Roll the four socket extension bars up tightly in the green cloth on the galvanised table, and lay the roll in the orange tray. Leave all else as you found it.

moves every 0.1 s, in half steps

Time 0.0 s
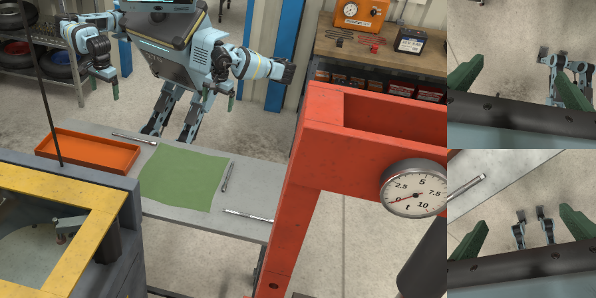C541 R397734596500600499414500552110e348690655 L513736592501600499414501551110e580707620

hold
B501501501
B502504502
B504508504
B506512506
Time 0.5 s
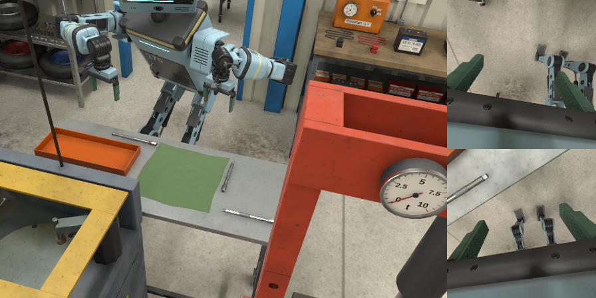C541 R398734595500600499414501551110e349690653 L514735592501600499414501550110e582707619

B508516508
B510520510
B512524511
B513527513
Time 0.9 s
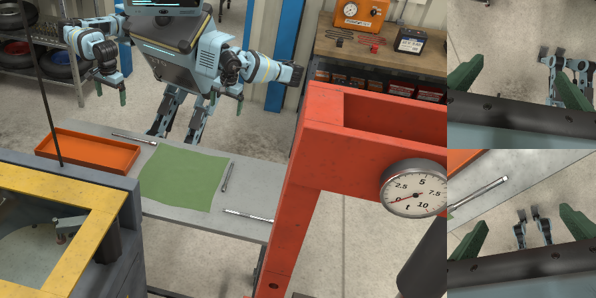C541 R407734584500600499413501549110e356690642 L523735585501600499412501548110e589707615

B515529515
B516531516
B517533517
B517536518
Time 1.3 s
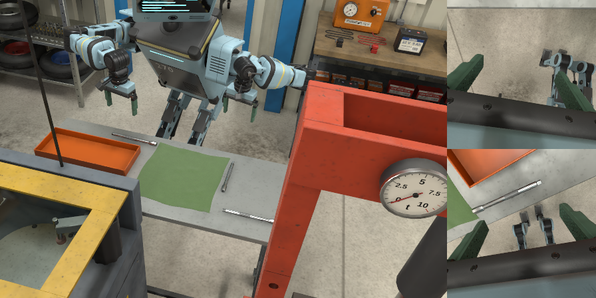C541 R421734569500600499410501544110e368690624 L538735575501600499410501543110e602707608

B518537518
B519538518
B519538519
B519537519
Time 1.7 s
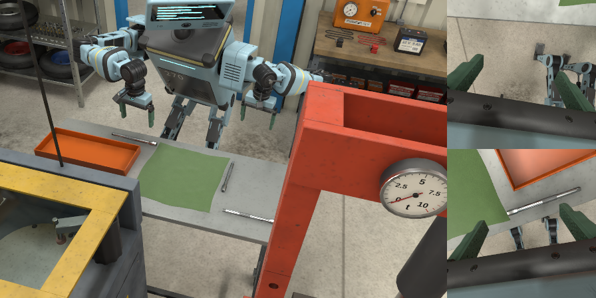C541 R440734551500600500408500539110e383690603 L555736564501600499408501538110e618707601

B519538519
B518537518
B517535518
B516533517
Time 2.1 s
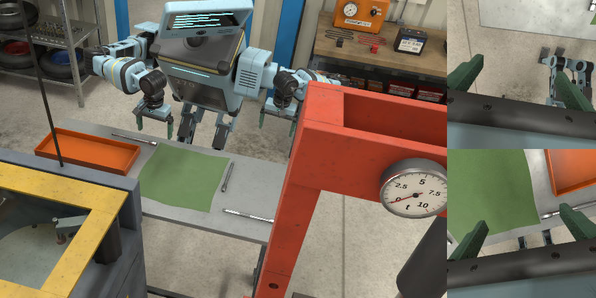C541 R459734535500600500406500534110e399690584 L573736554501600499406501533110e633707595

B515531516
B515529514
B513526513
B512523511
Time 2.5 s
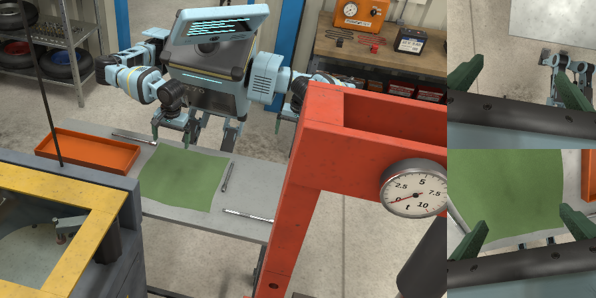C541 R474734523500600500404500530110e412690569 L588736548501600499404501529110e646707591

B510519509
B508515508
B505511506
B504508504
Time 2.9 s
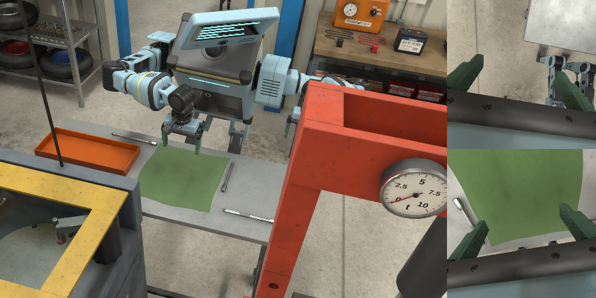C541 R483734517500600500404500527110e420690561 L596736544501600500404501526110e653707589

hold
hold
hold
hold
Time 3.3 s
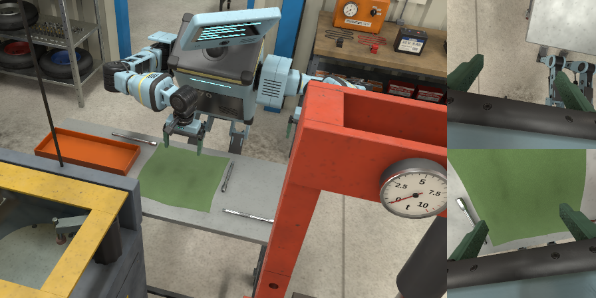C541 R483734517500600500404500527110e420690560 L597735544501600499403501526110e654707588

hold
hold
hold
hold
hold
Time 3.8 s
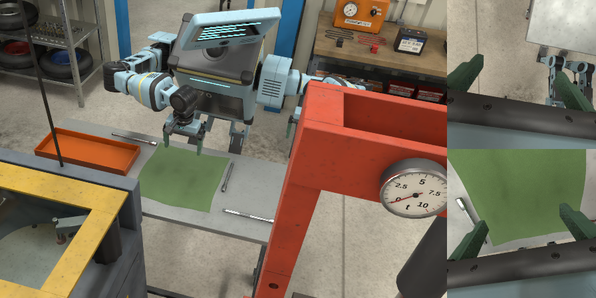C541 R484734517500600500404500527110e420690560 L597736544501600499403501526110e654707588

R503500501501500497500
R508500504502502493500
R510502505503504489500e492500502
R513502508503504484500e485496507
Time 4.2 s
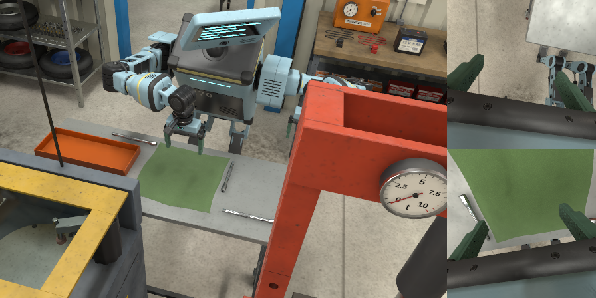C541 R485734517507600501404506529110e419690561 L597735544501600499403501526110e654707588

R518500511506506481500e484500507
R523498512507508477500e482502508
R527494512508508472500e480502509
R528490516509510470500e476506510
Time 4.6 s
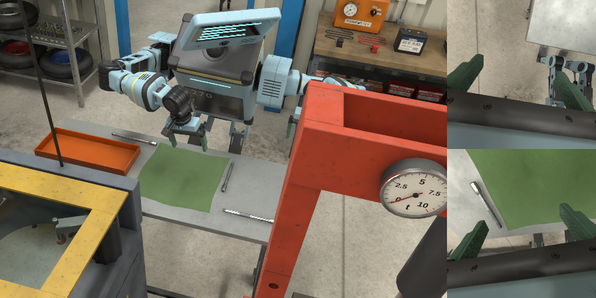C541 R491733520525597505409522535110e416690562 L597735544501600499403501526110e654707588

R533484517512514467500e475502512
R535480516515518462500e473504513
R534472514515520457500e466506517
R533462510517522455500e468506517
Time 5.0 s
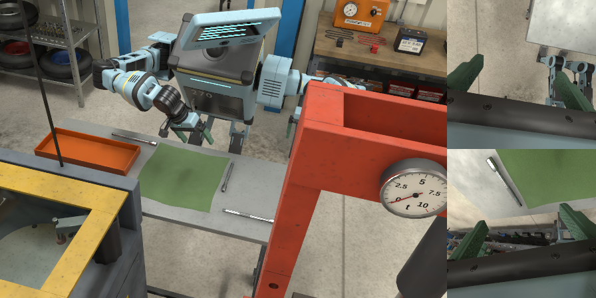C541 R498728523554584510424542550110e409691565 L597735544501600499403501526110e654707588

R532454507519526454500e466506519
R528446501522530451500e463506523
R522438495524534450500e462506525
R512432486528538449500e461508528
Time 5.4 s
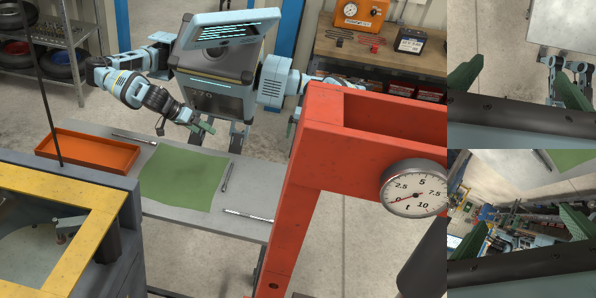C541 R504715523582557505458554573110e402692570 L597736544501600499403501526110e654707588

R503426476531540446500e462512527
R489422466533544445500e463510529
R472426454535548446500e461508534
R457428447538550448500e461510536
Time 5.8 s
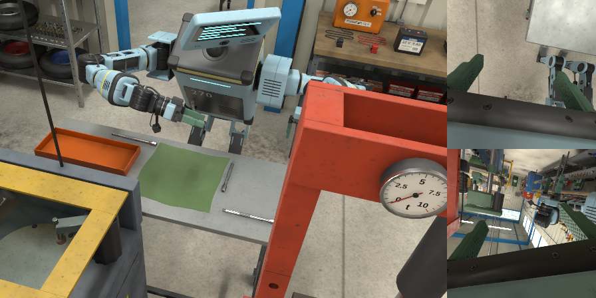C541 R500698514596521484507539592110e393694577 L597735544501600499403501526110e654707588

R442438439540552447500e464512537
R423452432544554448500e461512542
R406464430547558449500e465512541
R394484432550558452500e464514543
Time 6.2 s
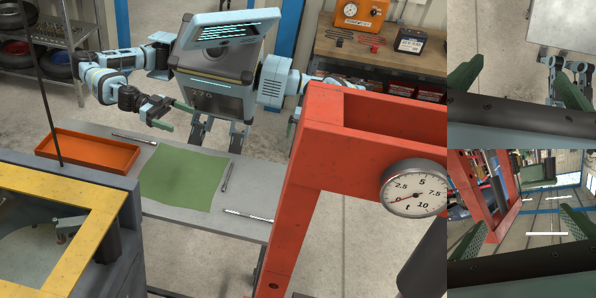C541 R482689500585497447553496585110e385696586 L597735544501600499403501526110e654707588

R380504436552558454500
R370522443553560455500
R361536455553562457500e471510545
R359544468552560460500
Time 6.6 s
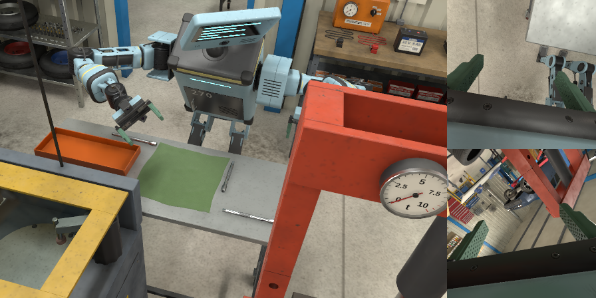C541 R453694489553502415573447544110e378697596 L597736544501600499403501526110e654707588

R350556479554562459500
R351548494549560463500e478510543
R356546509545558464500e482510542
R364544523544556467500e484502541
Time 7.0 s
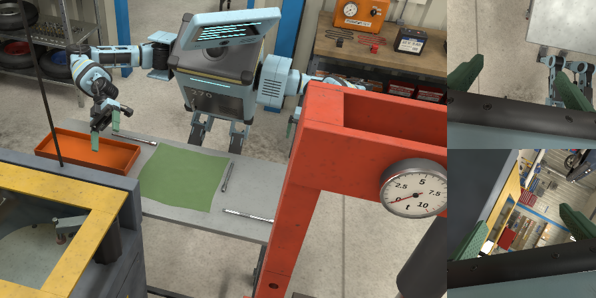C541 R421705488515526405560421488110e373699606 L597735544501600499403501526110e654707588

R373542535544554467500e487498538
R385542548542550467500
R402540559541546470500
R417538567539540472500
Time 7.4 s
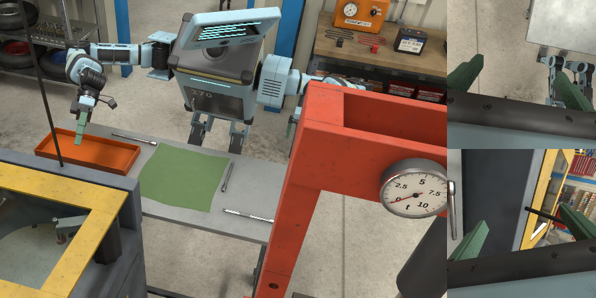C541 R397715500492554416528421446110e370699614 L597736544501600499403501526110e654706588

R431536573538536475500
R441534578538534475500
R454530578537528477500
R462526578534524481500
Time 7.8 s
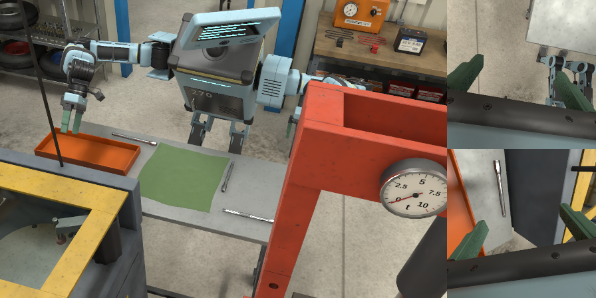C541 R385722517487577438499437422110e368699622 L597736544501600499403501526110e654706588

R470522575533520485500
R475518573532516488500
R482514567528512489500
R484510562524510490500
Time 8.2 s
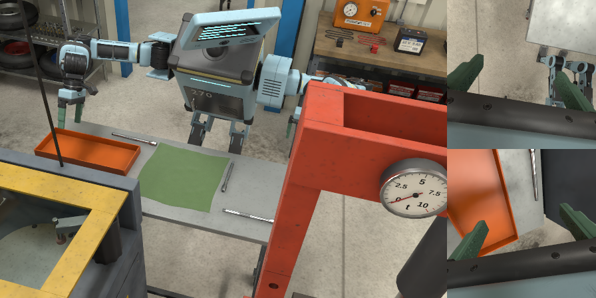C541 R380726533489590458484457411110e367699627 L597736544501600499403501526110e654706588

R486506555522508491500
R490506545518504492500
R493506538515502495500
R495504531513502496500
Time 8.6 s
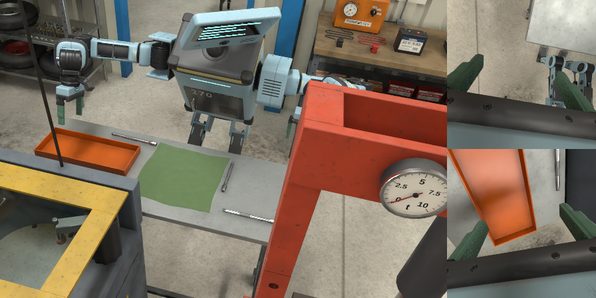C541 R378728543493595471479470407110e367700631 L597736544501600499403501526110e654706588

R497502524511502496500
R498500513
R499500504
hold
hold
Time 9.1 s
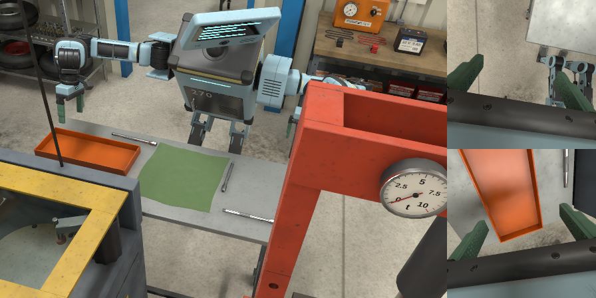C541 R378728546494596474478474406110e367700632 L597736544501600499403501526110e654706588

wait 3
L500502500500498500500
L500502500501498502500
L500502500501498502500
L500502500501496502500e502508499
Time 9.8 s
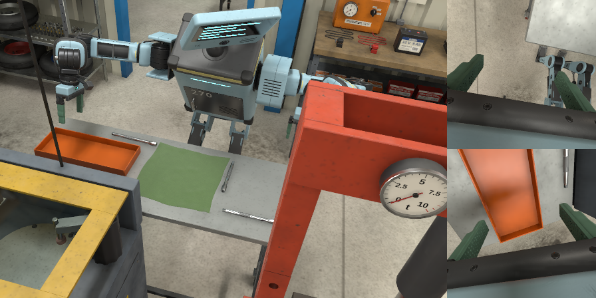C541 R378728546494596474478474406110e367700632 L597736544500600500403500525110e654707589

Re501494502 L500502500501496502500e501512504
L500504500499496504500e502508506
L500504500499494504500e502506508
L500504500501494504500
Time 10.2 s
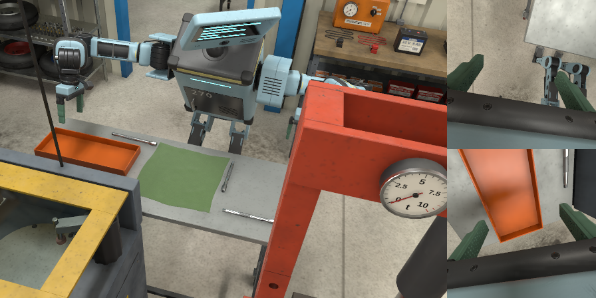C541 R378728546494596474478474406110e367699632 L597737544497600500402497521110e654708590

Re499500498 L500506500502494506500e501514504
L498506501502494506500
Re499500498 L497506499500492506500e499516504
L496508499500492506500
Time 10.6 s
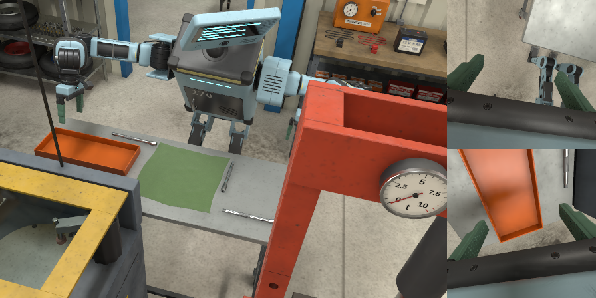C541 R378728546494596474478474406110e367699632 L596738544493600500402493516110e654711591

L496508499501494508500e497518505
L496510499502494508500e499522503
L493510498502492508500e501522504
L491510499503492510500e499522503
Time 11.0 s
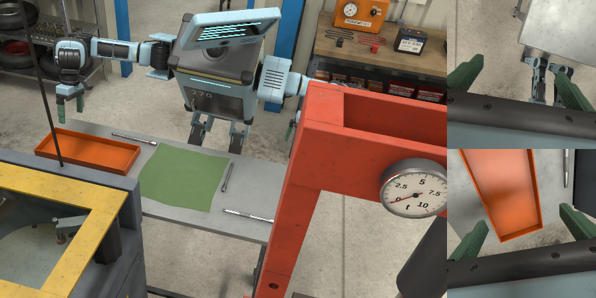C541 R378728546494596475478474406110e367699632 L595740544487599501401487511110e654715592

L489510497501492510500e496524499
L487510498501492510500e496524499
L484512497504494511500e497526499
L482512495504494511500e497528497
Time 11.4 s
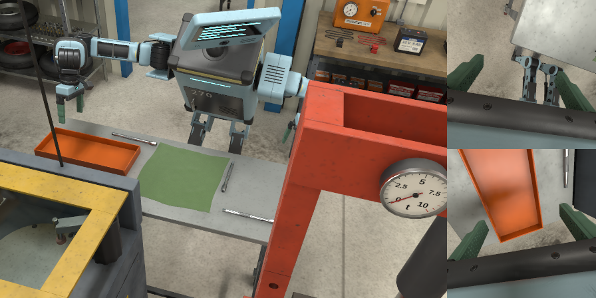C541 R378728546494596475478474406110e367699632 L592742543479598502402479505110e653721591

L480510496502494512500e494530496
L477510495502496512500e493530492
L475510493504496513500e492532488
L472510492504496513500e489532485
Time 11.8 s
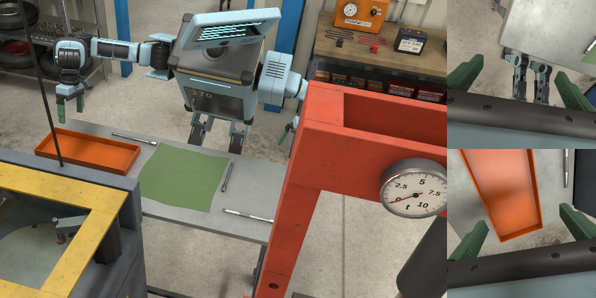C541 R378728546494596474478474406110e367699632 L587745542470595503405470501110e652727589

L468510493504498513500e488532483
L467508494504500513500e487530481
L462506493504500513500e487530479
L460504492502500512500e483530474
